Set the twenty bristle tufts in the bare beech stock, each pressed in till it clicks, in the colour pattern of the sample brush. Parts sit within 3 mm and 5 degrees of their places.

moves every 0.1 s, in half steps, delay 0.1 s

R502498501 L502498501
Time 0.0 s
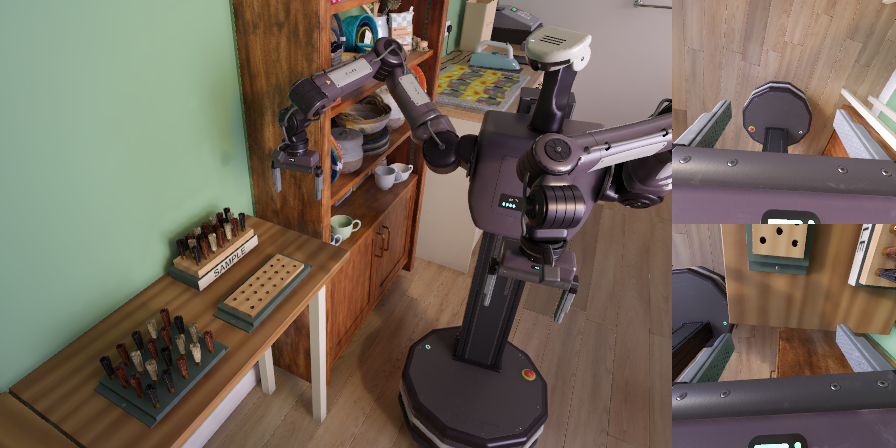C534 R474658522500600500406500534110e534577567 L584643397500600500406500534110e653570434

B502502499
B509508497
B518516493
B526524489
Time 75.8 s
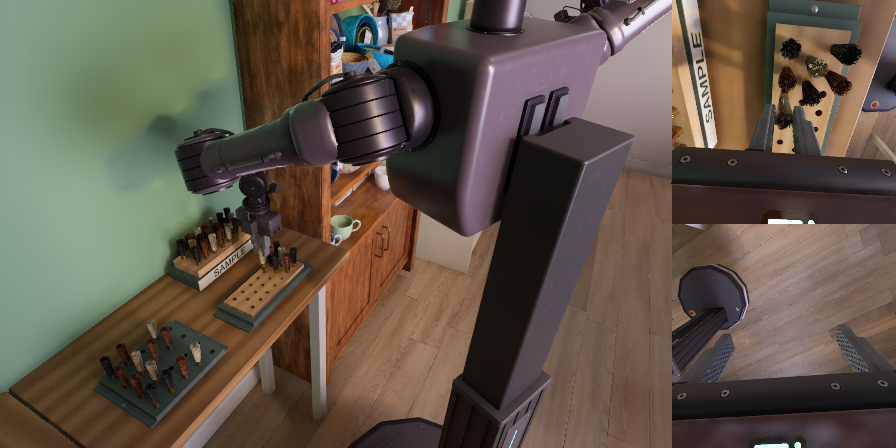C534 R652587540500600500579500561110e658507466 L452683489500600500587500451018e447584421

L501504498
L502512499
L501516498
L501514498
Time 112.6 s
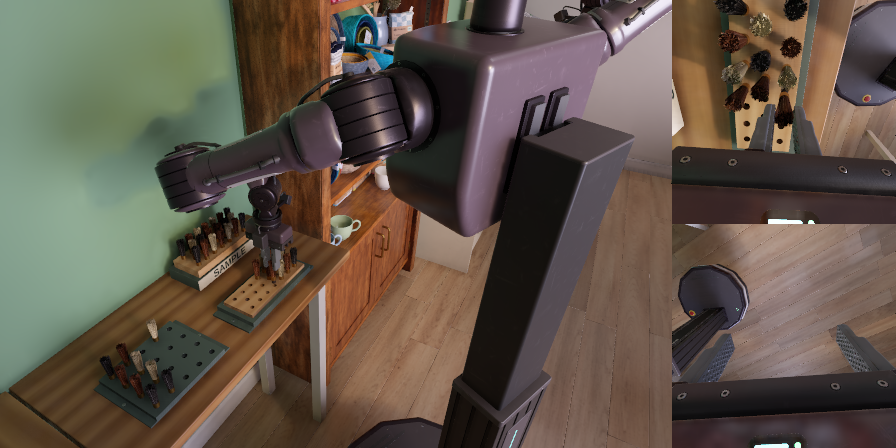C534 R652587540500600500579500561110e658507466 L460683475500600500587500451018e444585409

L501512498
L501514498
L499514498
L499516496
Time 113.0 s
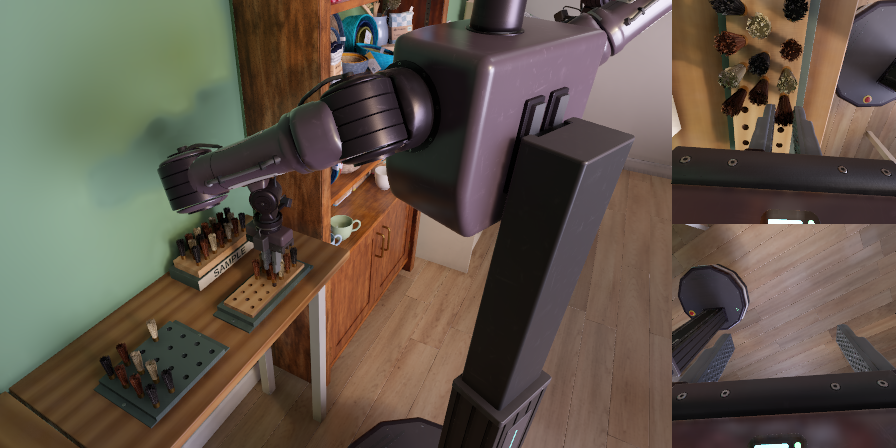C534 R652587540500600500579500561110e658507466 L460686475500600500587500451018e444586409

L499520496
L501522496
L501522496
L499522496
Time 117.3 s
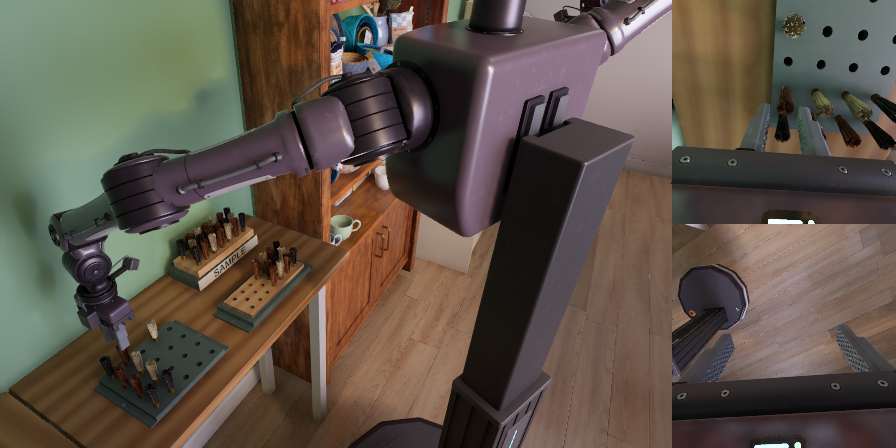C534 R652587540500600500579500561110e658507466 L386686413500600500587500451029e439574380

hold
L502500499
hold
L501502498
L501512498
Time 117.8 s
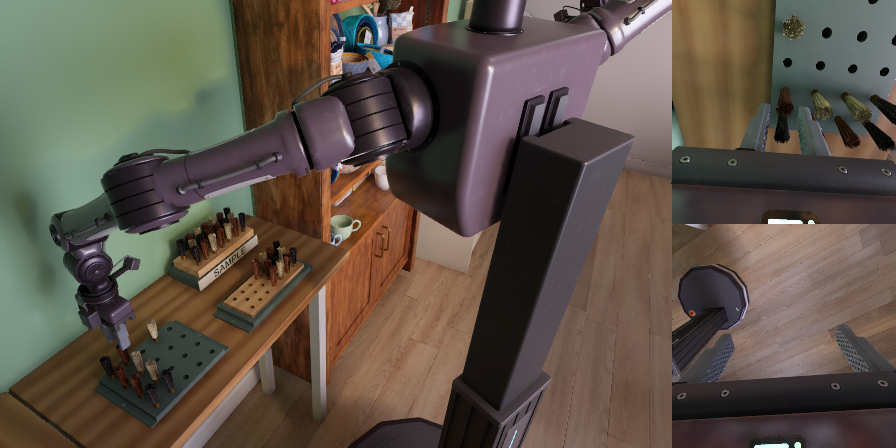C534 R652587540500600500579500561110e658507466 L386686413500600500587500451029e439575380

L503524497
L503524497
L501518498
L502510499
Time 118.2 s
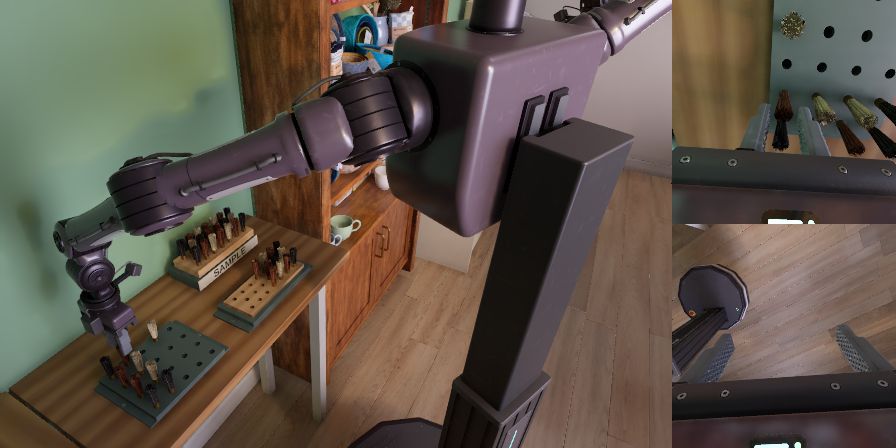C534 R652587540500600500579500561110e658507466 L387691413500600500587500451029e439578383

L502504499
hold
hold
L501498498500500500471
hold
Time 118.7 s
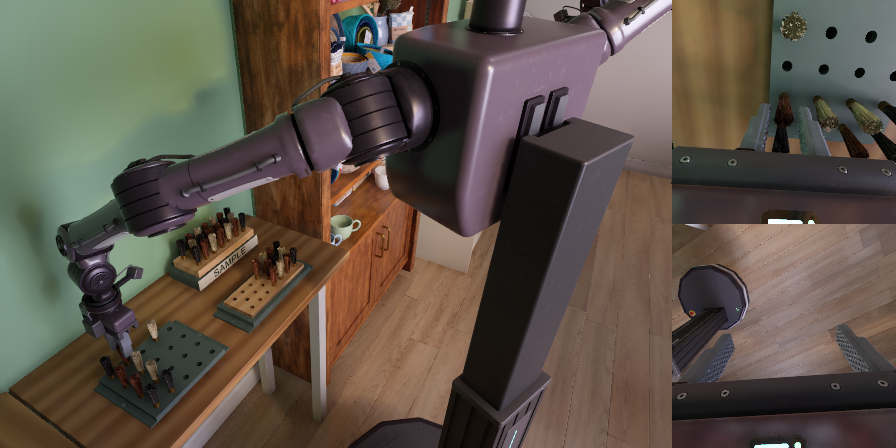C534 R652587540500600500579500561110e658507466 L387692413500600500587500451029e439578383

hold
hold
hold
hold
L502496499
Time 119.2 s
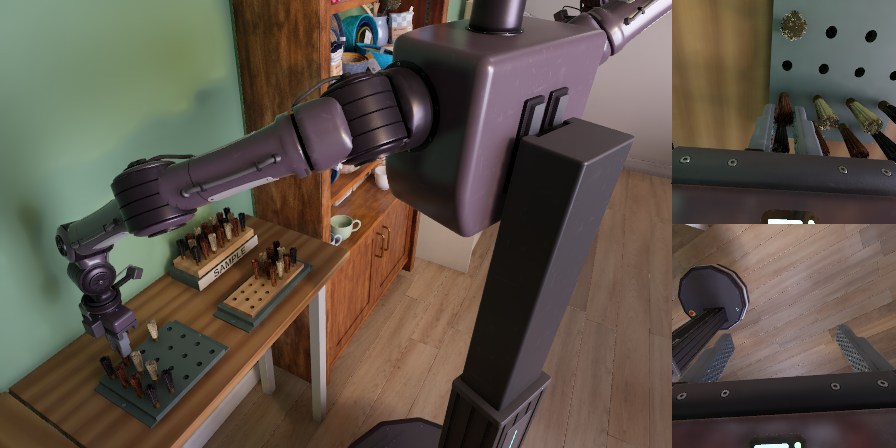C534 R652587540500600500579500561110e658507466 L386692413500600500587500451018e439578383

L502480499
L502460499
L507436502
L517420510
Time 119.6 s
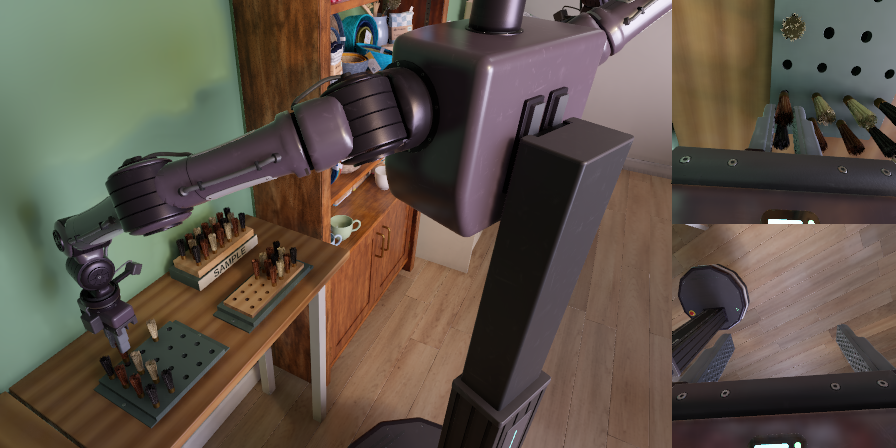C534 R652587540500600500579500561110e658507466 L387686413500600500587500451018e438573378

L534420528
L554430548
L569454562e498480492
L577480570e495492512
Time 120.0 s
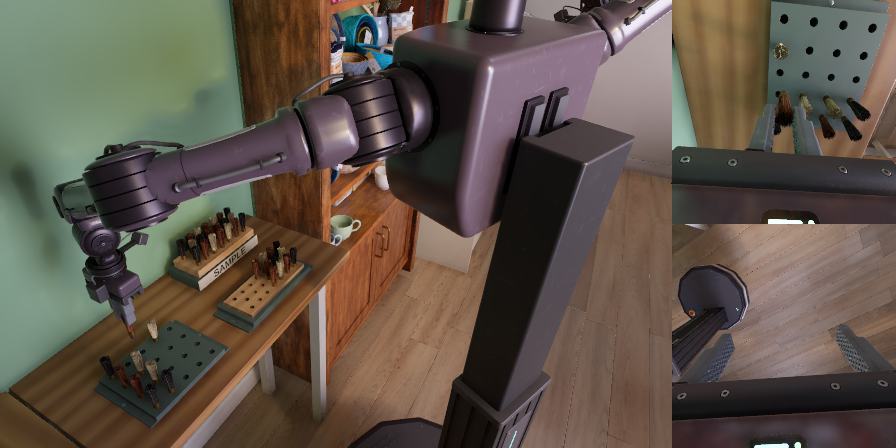C534 R652587540500600500579500561110e658507466 L395670421499600500587501451018e438566371

L580500574
L579512572
L579518572
L579518572
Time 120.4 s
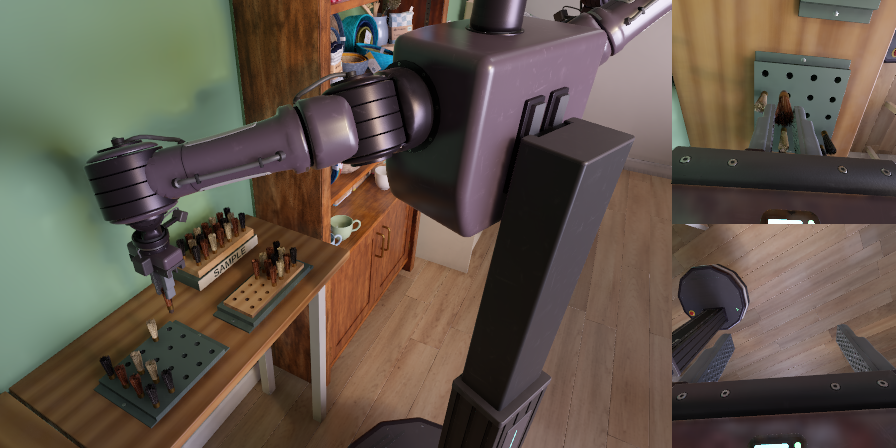C534 R652587540500600500579500561110e658507466 L413671438500600500587500451018e438569377

L579518570
L579520572
L579520572
L577518570e506524569
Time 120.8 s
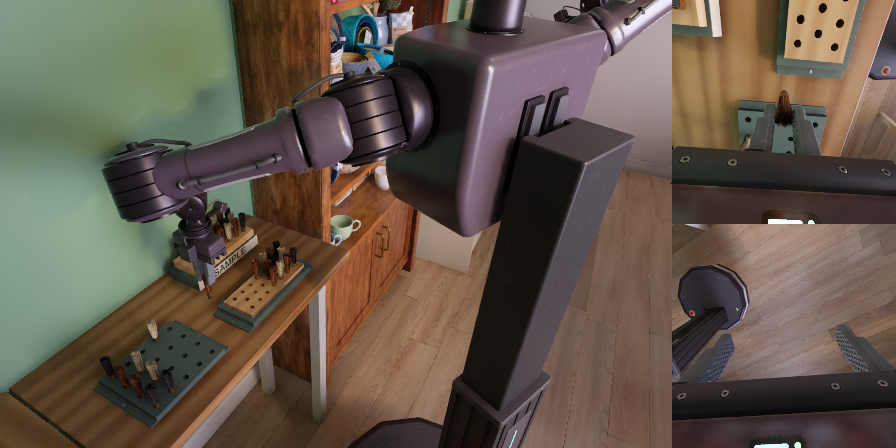C534 R652587540500600500579500561110e658507466 L430675454500600500587500451018e438575389

L574520569
L570520566
L562520554
L546518541
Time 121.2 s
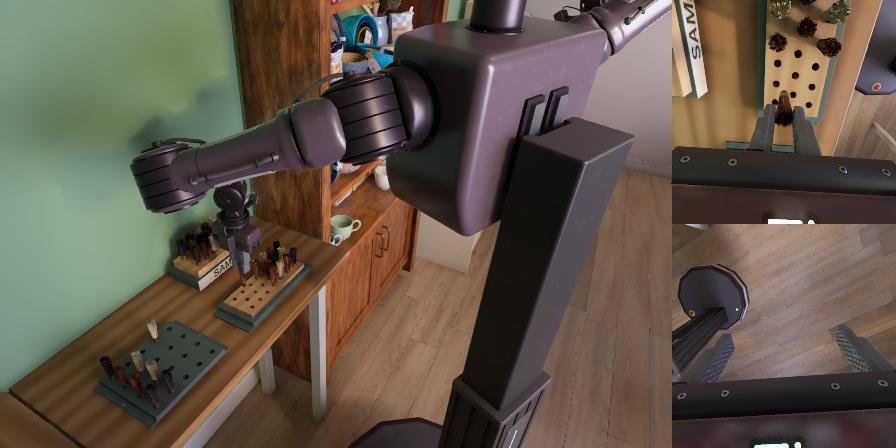C534 R652587541500600500579500561110e658507466 L446680469500600500587500451018e441581403

L531518525
L516516512
L505508503
L501502498
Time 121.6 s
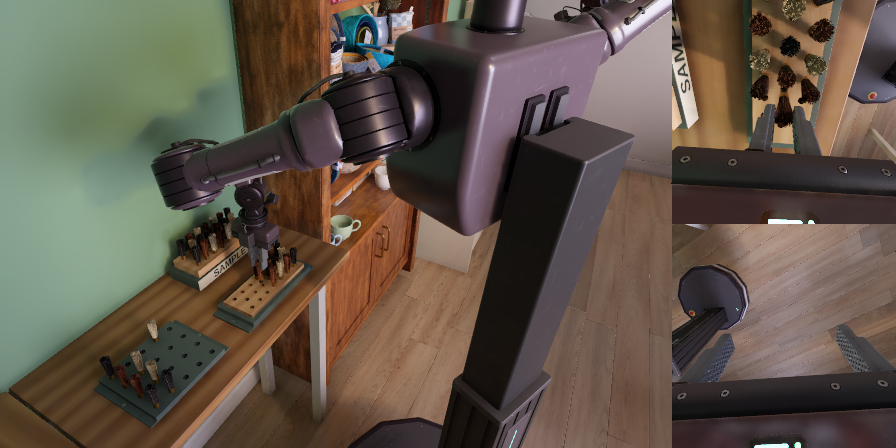C534 R652587540500600500579500561110e658507466 L452684475500600500587500451018e443583408

hold
hold
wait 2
L499498496
L497498497
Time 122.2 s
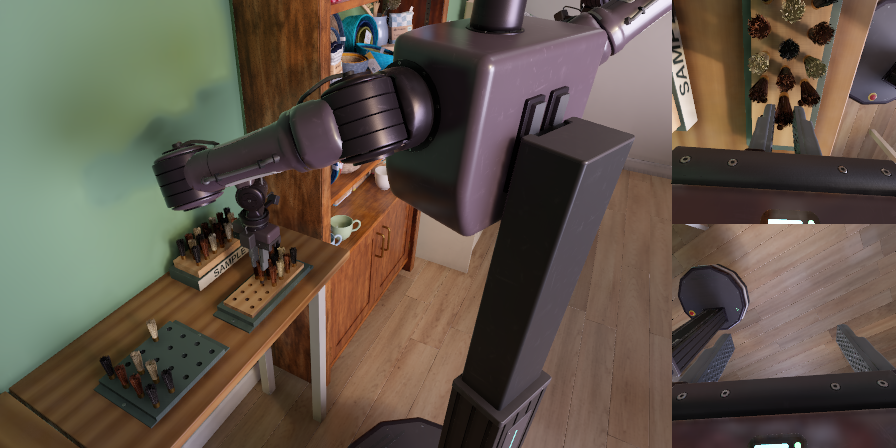C534 R652587541500600500579500561110e658507466 L453684475500600500587500451018e443583408

L497498497
hold
hold
L501504498
L501512498
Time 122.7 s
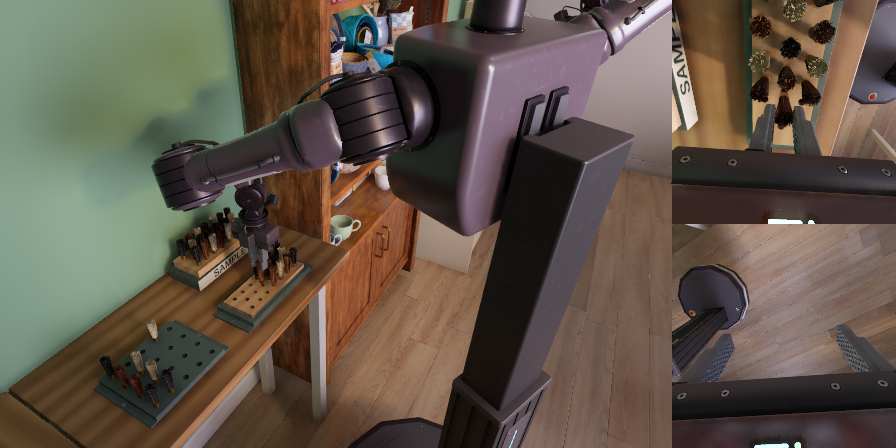C534 R652587540500600500579500561110e658507466 L452684475500600500587500451018e443584408

L501516498
L499514498
L499514498
L499518498
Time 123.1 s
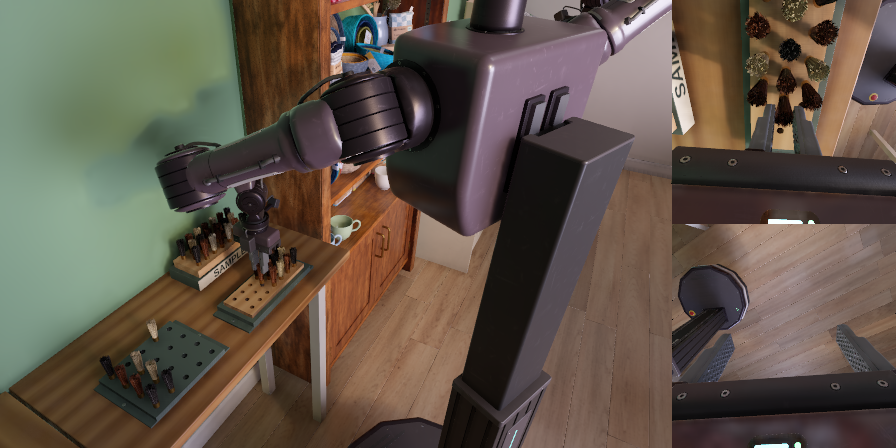C534 R652587540500600500579500561110e658507466 L452687475500600500587500451018e444585409

L499520498
L499522496
L499522498
hold
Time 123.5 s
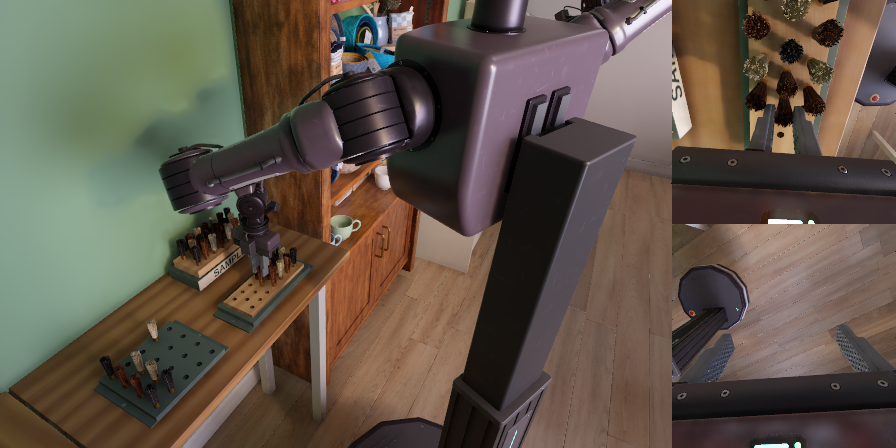C534 R653587540500600500579500561110e658507466 L452689475499600501587501451018e445586410

L501518496
hold
L501514496
L501506496
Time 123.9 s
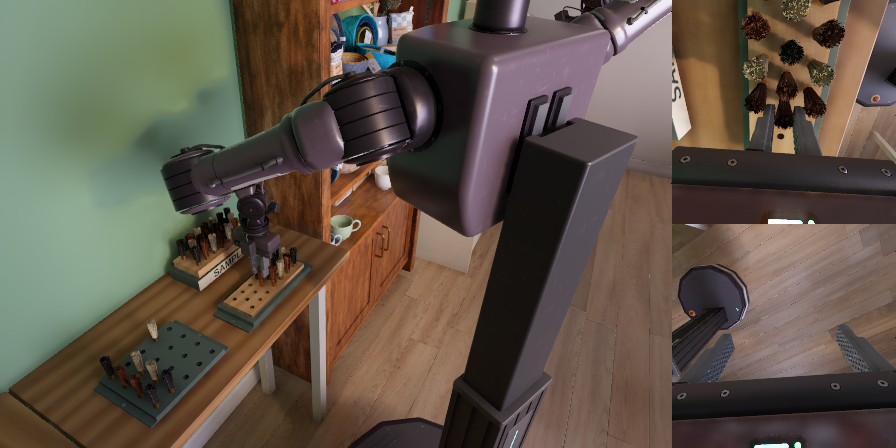C534 R652587540500600500579500561110e658507467 L452690475500600500587500451018e445586410

L501500496500500500510
L501498496500500500505
hold
hold
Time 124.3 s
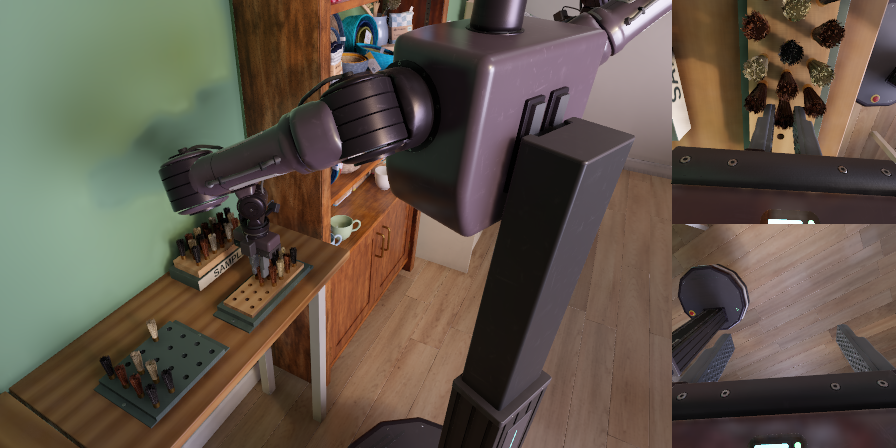C534 R652587541500600500579500561110e658507466 L452690475500600500587500451022e444586409

L501494498
L499482498
L499464498
L497442495e484472494
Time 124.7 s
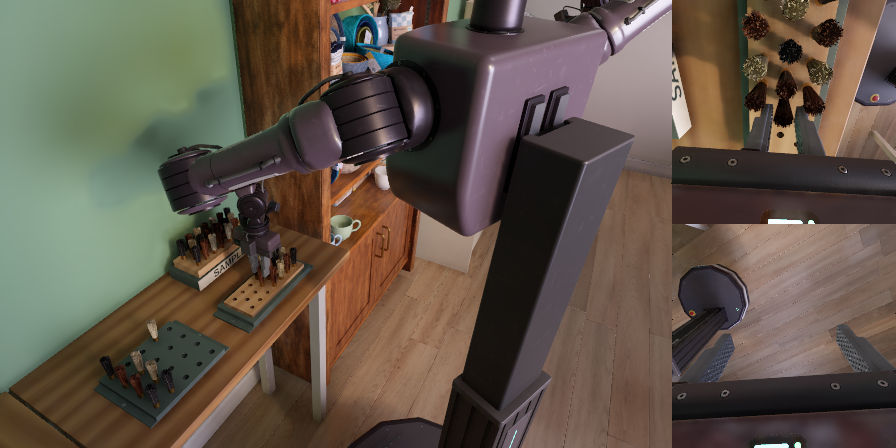C534 R652587540500600500579500561110e658507466 L452687475500600500587501451023e444585408

L489432489500500500506
L465448468
L441474450
L428496439
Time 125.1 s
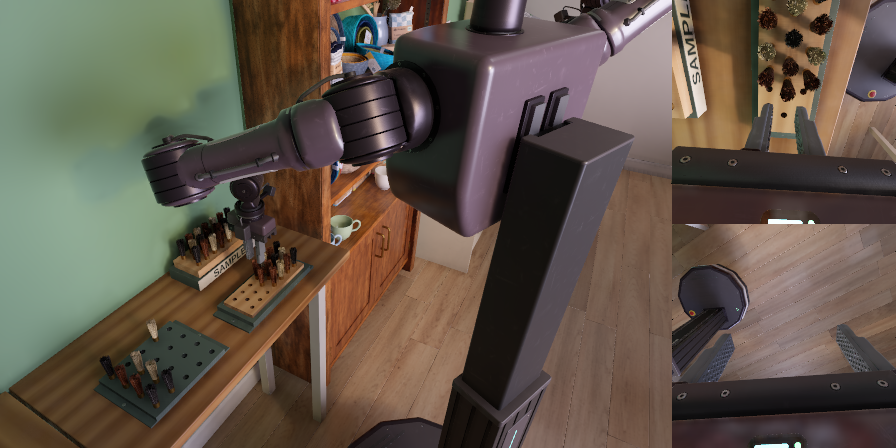C534 R652587541500600500579500561110e658507466 L447675471499600500587501451023e439578400

L425508437
L423512438
L424512440
L426512439
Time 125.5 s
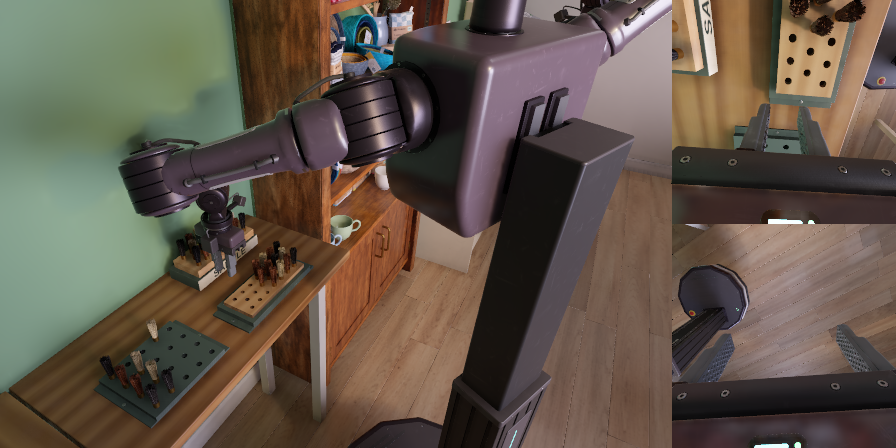C534 R652587540500600500579500561110e658507466 L430677457500600500587500451029e438576390

L425512437
L425514437e499488480
L425514437
L426514441
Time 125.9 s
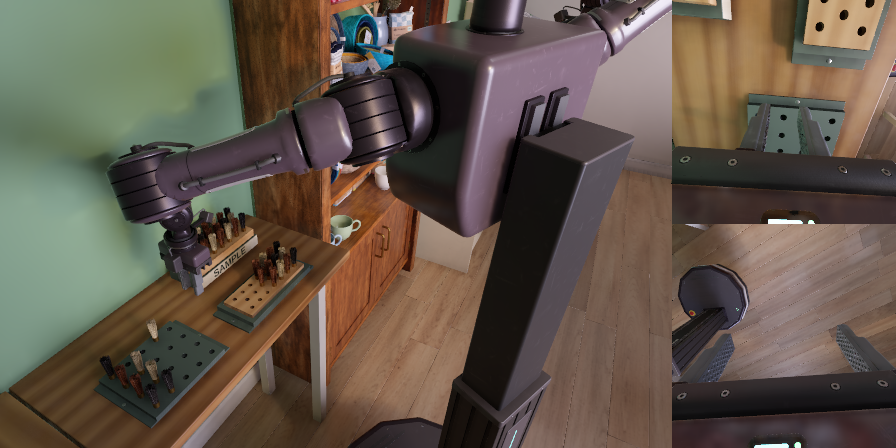C534 R652587540500600500579500561110e658507466 L413680444500600500587500451029e438573384

L433516443
L443514451
L455514462
L471514477
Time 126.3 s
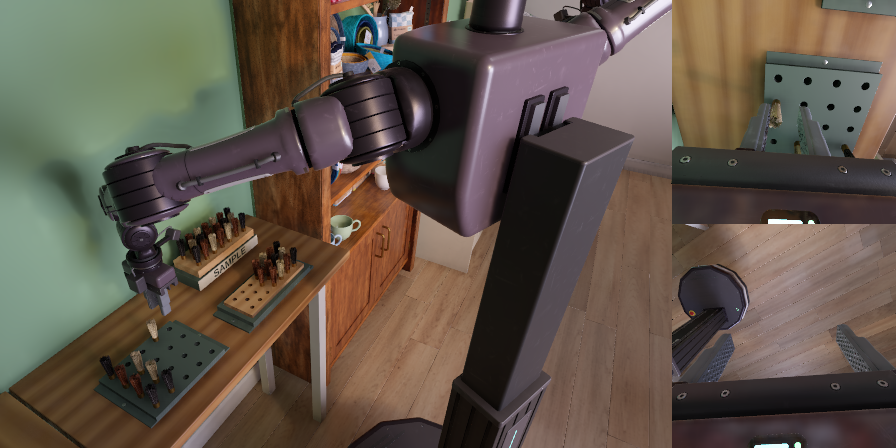C534 R652587540500600500579500561110e658507466 L399683433500600500587500451029e438574384

L486512485
L496508493
hold
hold
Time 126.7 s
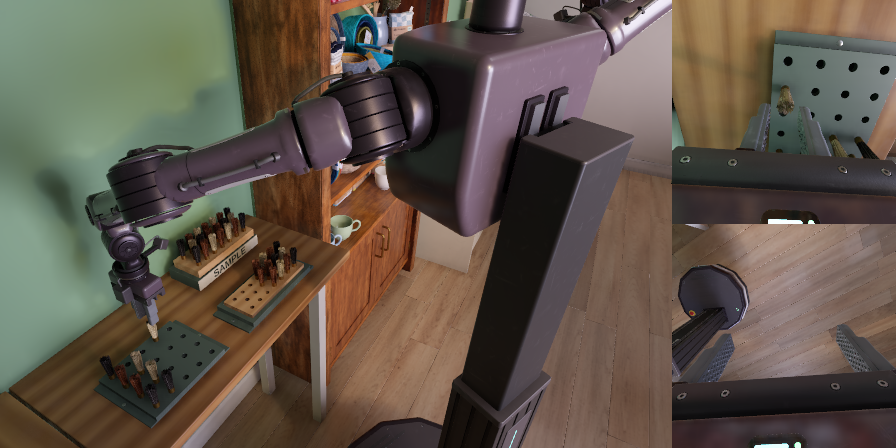C534 R652587540500600500579500561110e658507466 L396686430500600500587500451029e438575385

hold
hold
hold
L502498499
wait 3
L501514498
L501528498
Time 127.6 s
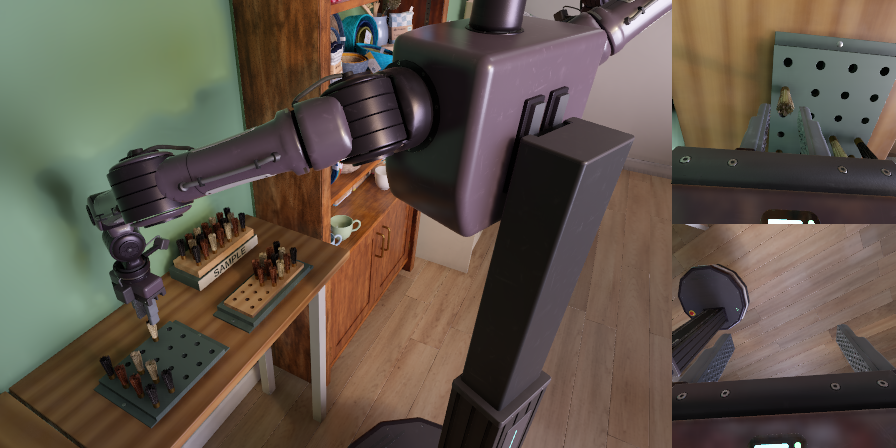C534 R652587540500600500579500561110e658507466 L396687431500600500587500451029e438576385

L503526497
L502518499
L501510498
L501504498
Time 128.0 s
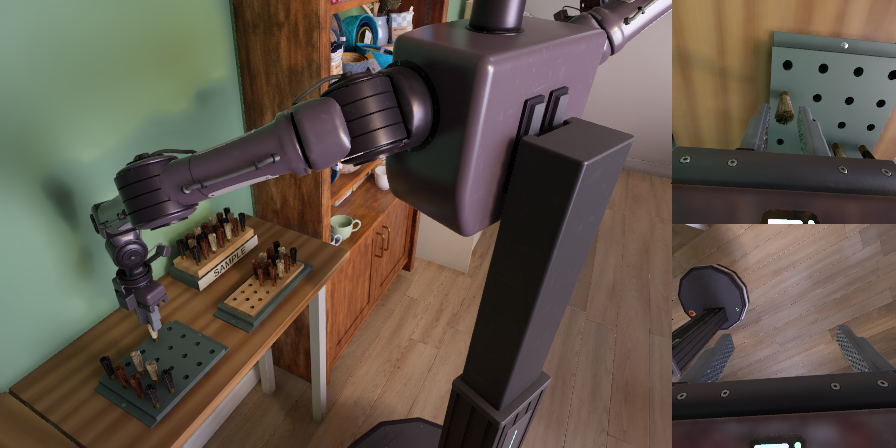C534 R652587540500600500579500561110e658507466 L396692431500600500587500451029e439578388

hold
hold
L499498498500500500471
hold
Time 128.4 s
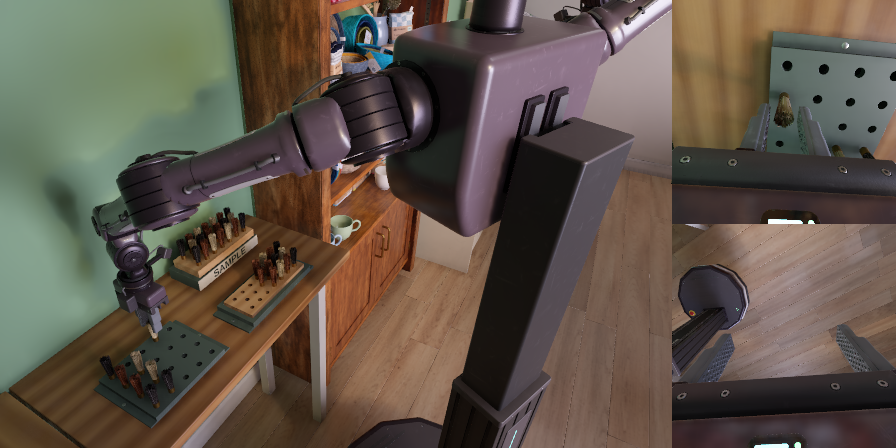C534 R652587540500600500579500561110e658507466 L396692430500600500587500451029e439579388

hold
hold
hold
hold
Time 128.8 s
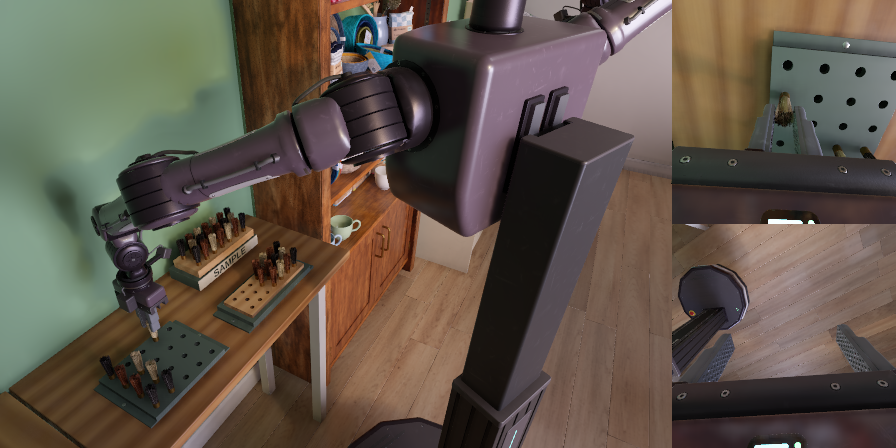C534 R652587540500600500579500561110e658507466 L396692431500600500587500451018e439579388

L502496499
L502482499
L504464499
L512446505
L524440519
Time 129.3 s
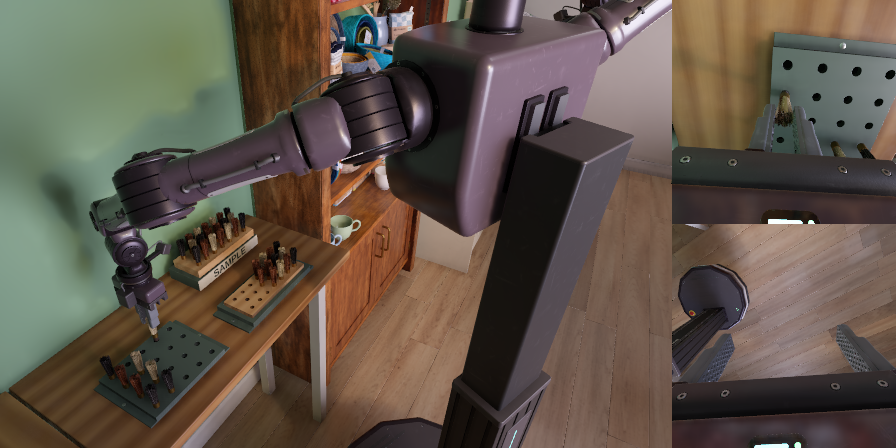C534 R652587540500600500579500561110e658507466 L397687431499600500587500451018e438575384

L544458540
L565482557e496496516
L573496565e497504528
L574500567e500510531
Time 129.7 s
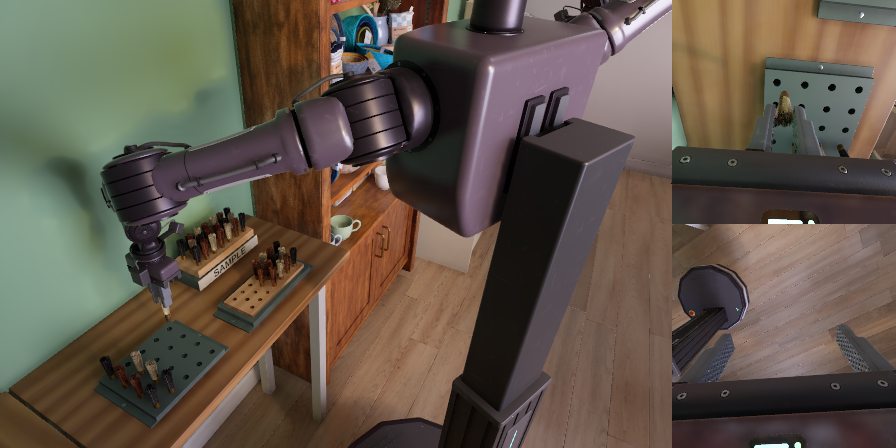C534 R652587540500600500579500561110e658507466 L407679441499600500587500451018e437573385

L573502565
L573502565
L573502563
L573502563
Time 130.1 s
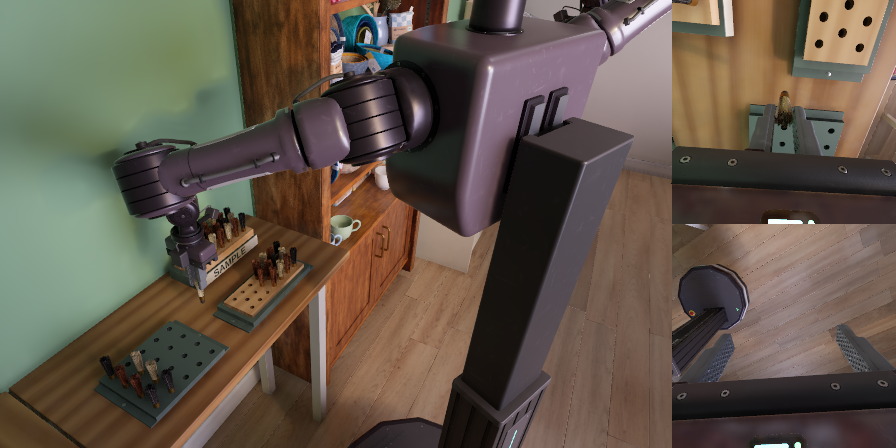C534 R652587540500600500579500561110e658507466 L424680456500600500587500451018e438577393

L570504562
L566506561
L555506549
L543508538
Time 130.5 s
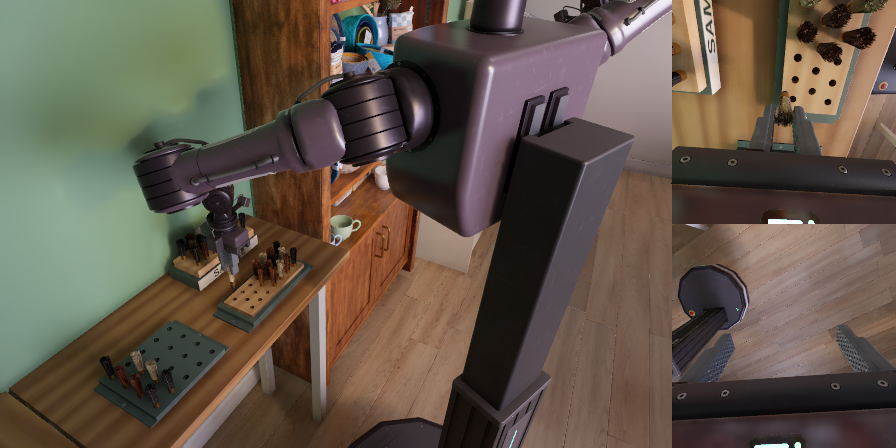C534 R652587540500600500579500561110e658507466 L439681470500600500587500451018e441581404

L529510523e508506531
L516510512
L505506503
L501502498
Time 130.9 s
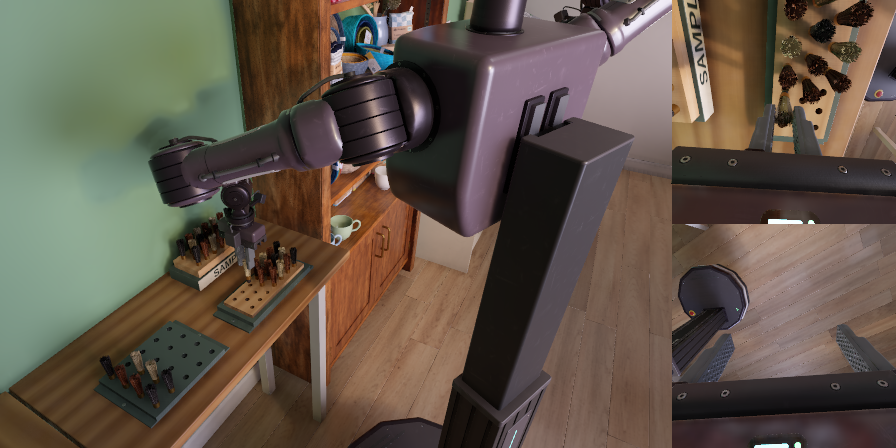C534 R652587540500600500579500561110e658507466 L444683475500600500587500451018e442582408

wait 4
L499500496
hold
hold
L499498496
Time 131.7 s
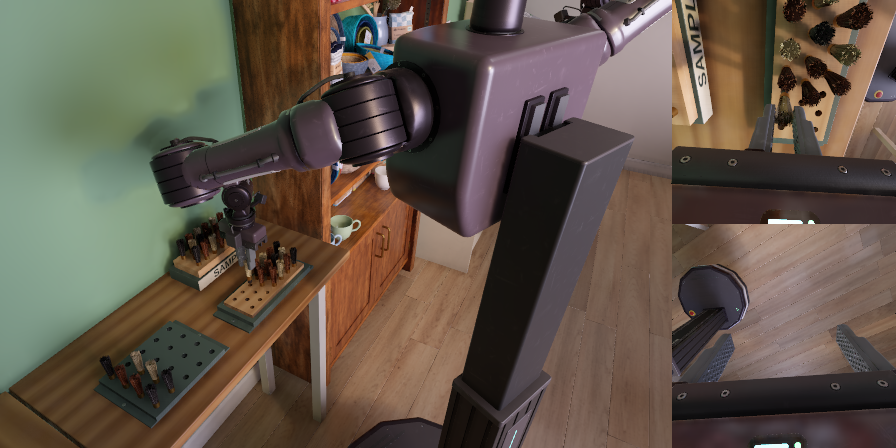C534 R652587540500600500579500561110e658507466 L444684475500600500587500451018e442582408

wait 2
L499506498
L499512498
L501514498
L501514498
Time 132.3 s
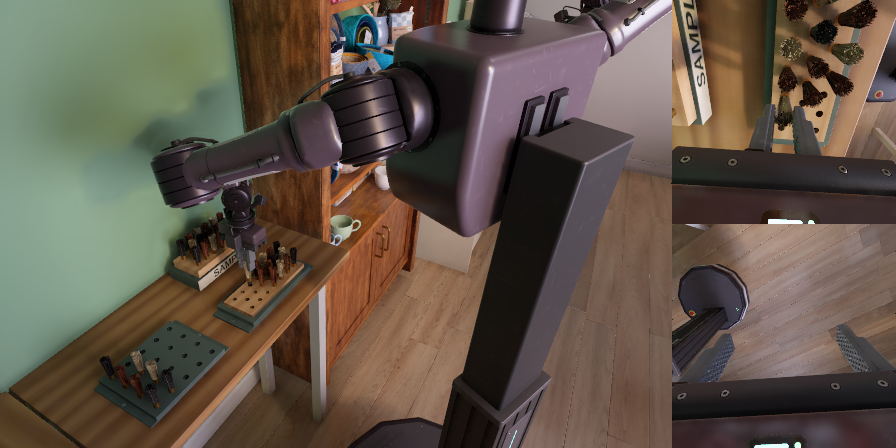C534 R652587540500600500579500561110e658507466 L444685475500600500587500451018e443583409

L499516498
L499518498
L499520498
L499522496
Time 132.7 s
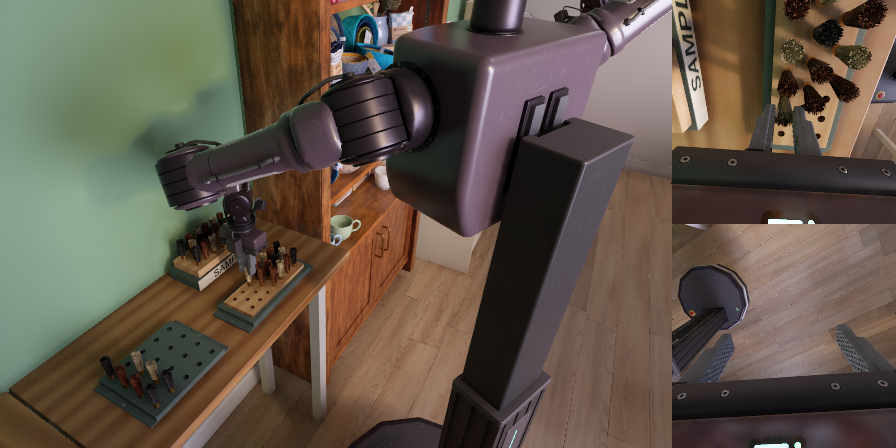C534 R652587540500600500579500561110e658507466 L444689475500600500587500451018e444584410

L499522496
hold
hold
hold
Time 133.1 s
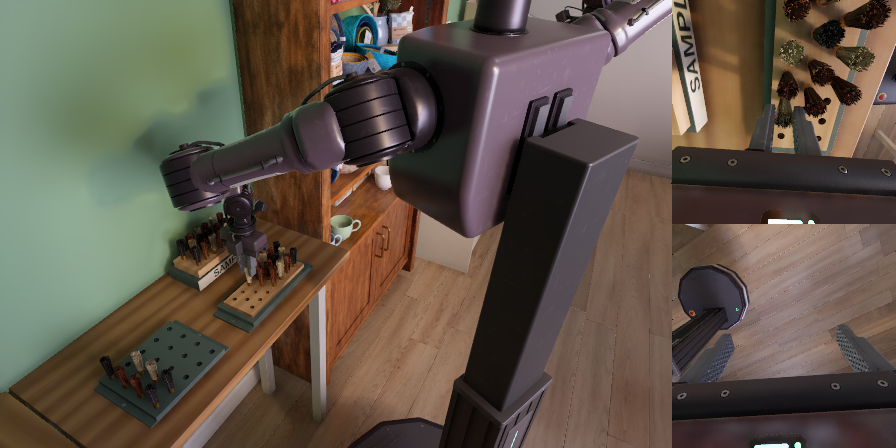C534 R652587540500600500579500561110e658507467 L444689475500600500587501451018e444585410

L499508496
L499500496500500500510
L499498496500500500505
hold
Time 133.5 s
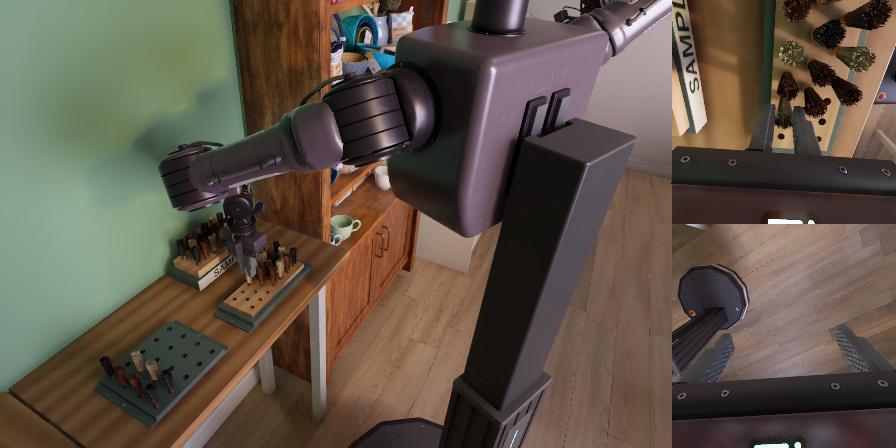C534 R652587541500600500579500561110e658507466 L444690475500600500587500451018e444585410

L501498496
hold
hold
L499496496
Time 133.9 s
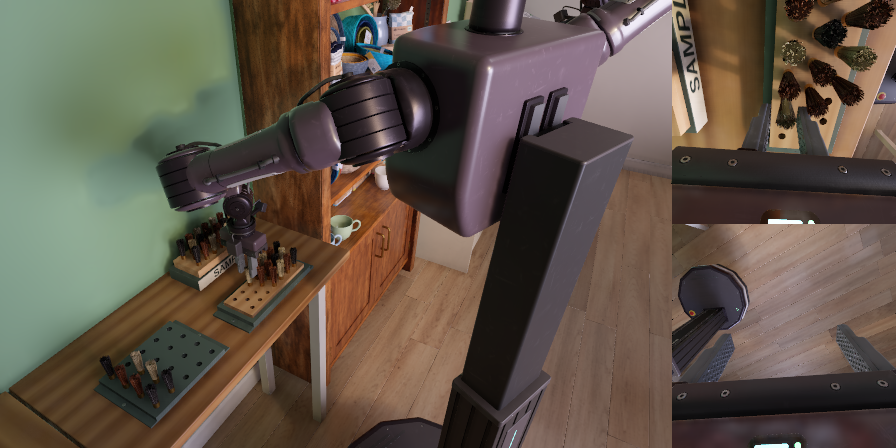C534 R652587540500600500579500561110e658507466 L444689475500600500587500451023e444585409

L499480496
L499460496
L495438491
L490426478500500500506
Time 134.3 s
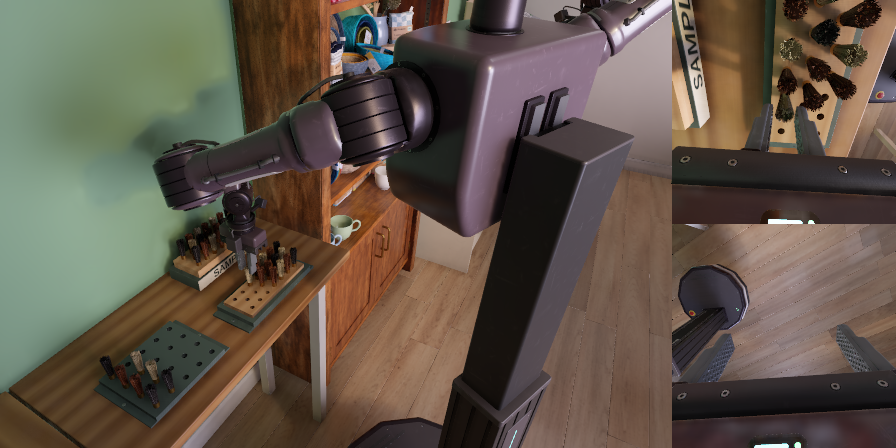C534 R652587541500600500579500561110e658507466 L444684475500600500587500451023e442582407

L473450447
L457482418
L451504401e487474423
L448510400e494476423
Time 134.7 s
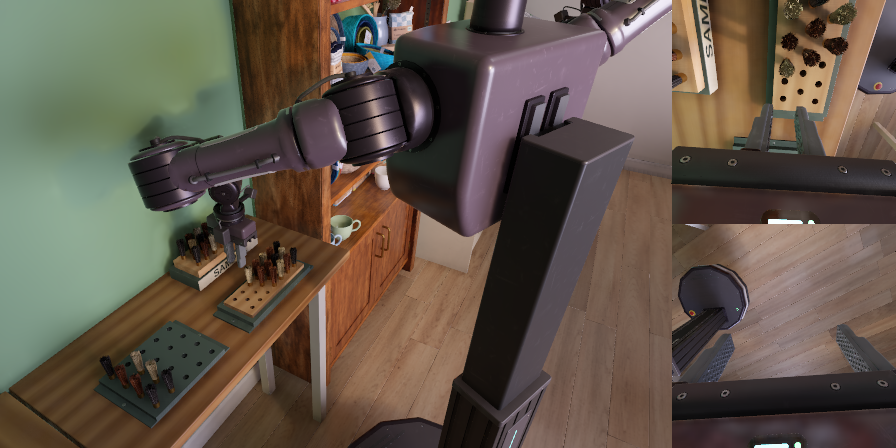C534 R652587540500600500579500561110e658507466 L437675462499600500587501451029e438575391

L449512402e501482425
L451514401e504482429
L451514401e507478432
L451512401
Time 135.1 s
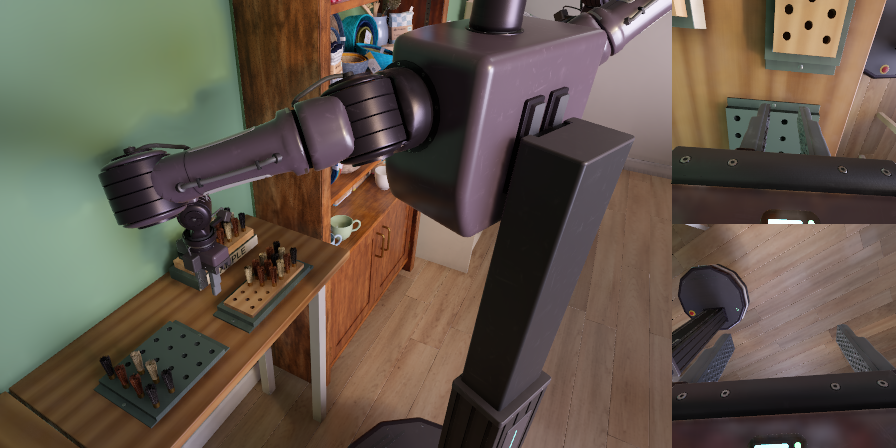C534 R652587540500600500579500561110e658507466 L426678440500600500587500451029e438571375

L451512401
L451514403
L452514405
L453514411
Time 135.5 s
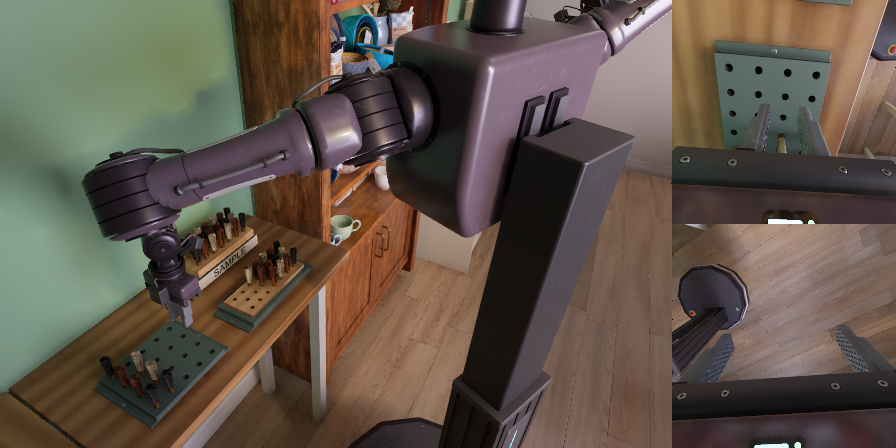C534 R652587540500600500579500561110e658507466 L415681419500600500587500451029e441567364

L461514424
L471516439
L481514462
L490514480
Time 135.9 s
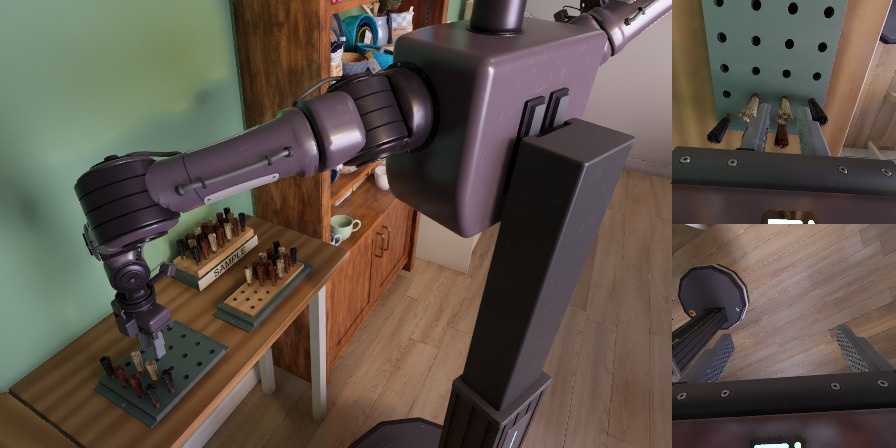C534 R652587540500600500579500561110e658507466 L407684404500600500587500451029e442566360

L495508491
hold
hold
hold
hold
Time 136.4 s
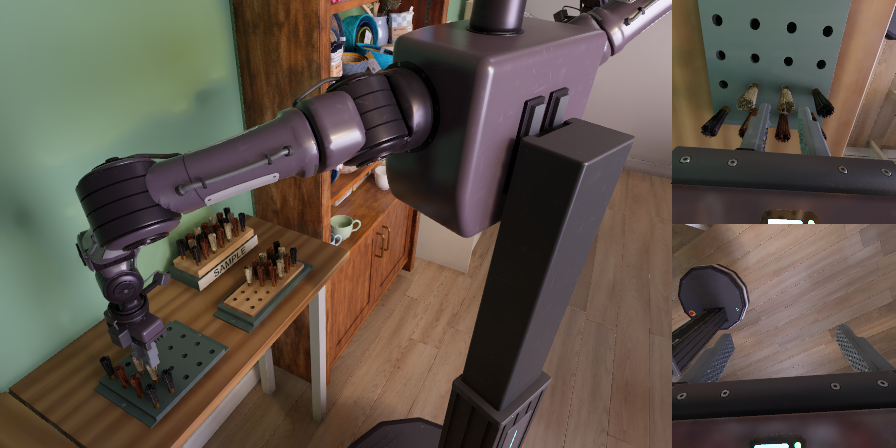C534 R652587540500600500579500561110e658507466 L406686402500600500587500451029e442566360

hold
L504500501
hold
hold
hold
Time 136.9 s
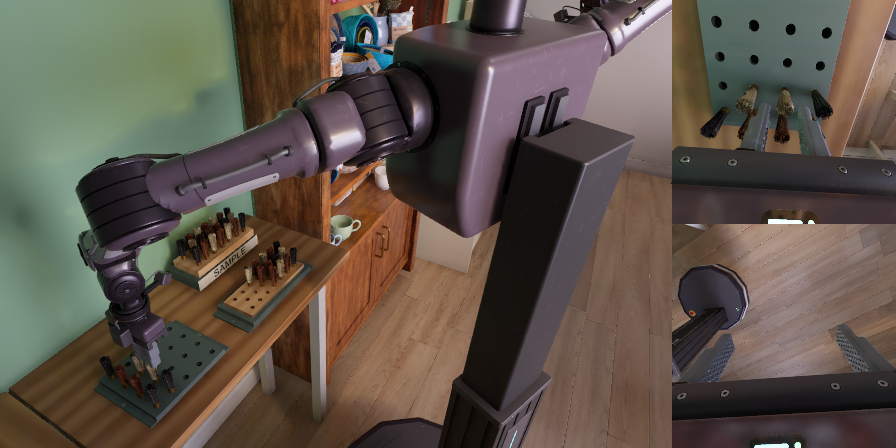C534 R652587540500600500579500561110e658507466 L406686402500600500587500451029e442566361

L501512498
L503526497
L503526497
L502518499
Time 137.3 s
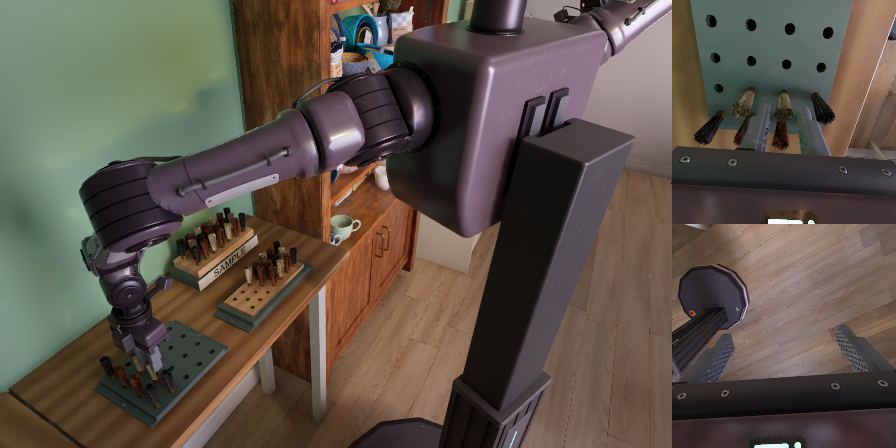C534 R652587540500600500579500561110e658507466 L406690402500600500587500451029e442569362

L502510499
L501504498
hold
hold
L501498498500500500471
